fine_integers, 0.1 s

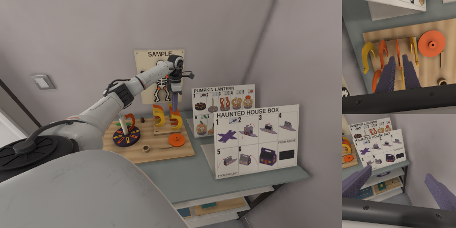R 310 -353 512, 69 46 -57, 48 -87 -12, 128. L 537 477 161, 0 0 -100, -56 -83 0, 18. Base. Head 47 36. Camera 129 64 536, 55 60 -58, 74 -68 0
31048,-35289,51217,-24596,-5493,-12362,12800,53746,47724,16134,30029,-9184,-4,1755,0,0,0,8275,6244

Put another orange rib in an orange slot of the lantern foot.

31070,-35277,51207,-24597,-5494,-12358,12800,53777,47795,12168,30102,-9066,129,1755,-12,-9,1,8268,6243
